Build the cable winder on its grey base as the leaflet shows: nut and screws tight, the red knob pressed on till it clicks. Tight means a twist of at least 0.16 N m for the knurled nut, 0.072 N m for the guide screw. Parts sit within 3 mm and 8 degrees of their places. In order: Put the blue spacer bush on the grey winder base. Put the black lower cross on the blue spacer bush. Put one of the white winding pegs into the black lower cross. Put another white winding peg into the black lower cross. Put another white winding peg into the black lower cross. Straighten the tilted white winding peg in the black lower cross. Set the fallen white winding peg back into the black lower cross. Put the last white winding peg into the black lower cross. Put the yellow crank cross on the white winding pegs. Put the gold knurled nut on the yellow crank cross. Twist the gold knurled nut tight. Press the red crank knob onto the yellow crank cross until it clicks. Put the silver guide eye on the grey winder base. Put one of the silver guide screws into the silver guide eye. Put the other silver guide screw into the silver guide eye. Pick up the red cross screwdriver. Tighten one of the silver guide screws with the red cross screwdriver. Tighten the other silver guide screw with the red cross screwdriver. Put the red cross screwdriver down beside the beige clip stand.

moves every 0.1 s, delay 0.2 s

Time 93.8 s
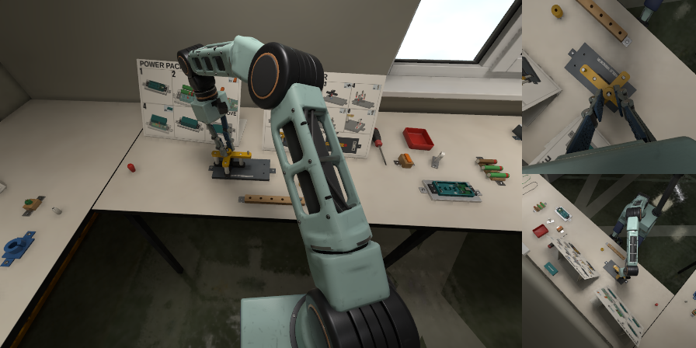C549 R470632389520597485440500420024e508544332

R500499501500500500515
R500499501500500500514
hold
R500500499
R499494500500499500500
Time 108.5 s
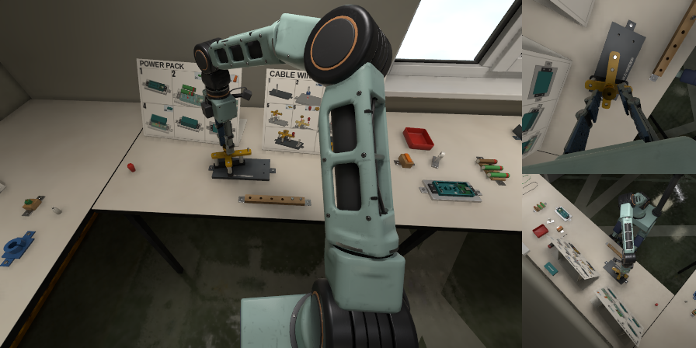C549 R470627389500600499563500423041e528533328

R500500499500441500500
R500500500500441501500
R500500500500441501500e512513509
R500500500500455500460
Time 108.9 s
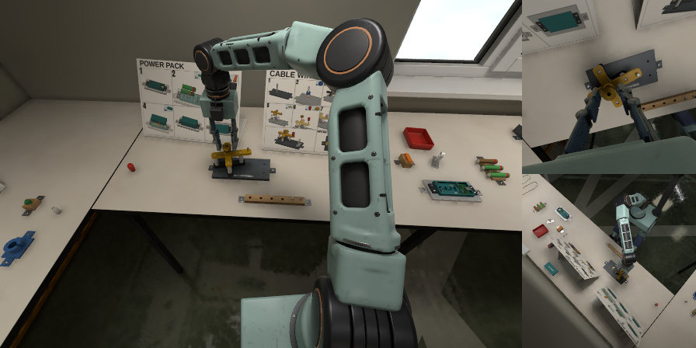C549 R470627388500600499600500501041e534538331

R500500500500478500500
hold
R501500500500500500500
hold
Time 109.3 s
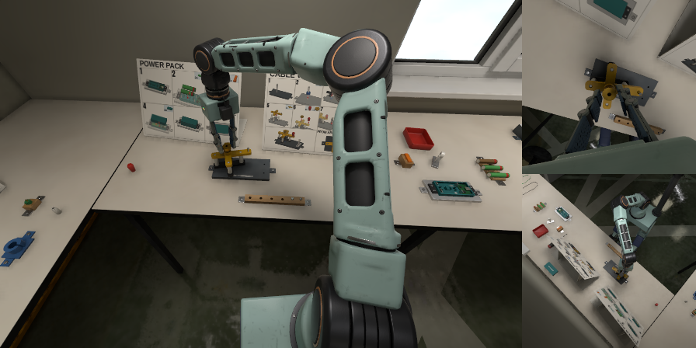C549 R470627388500600499586501551029e537542334

hold
hold
hold
R500500500500513500500
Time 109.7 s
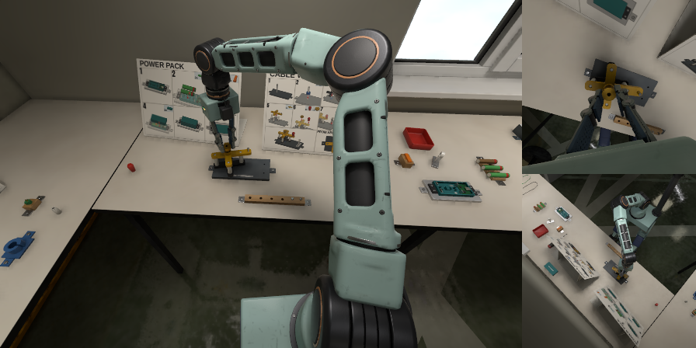C549 R470627388500600499586501551027e537542334

R500501500500537500500
R500501500500554500500
R500501500500559499500e490490493
R500501500500559499500
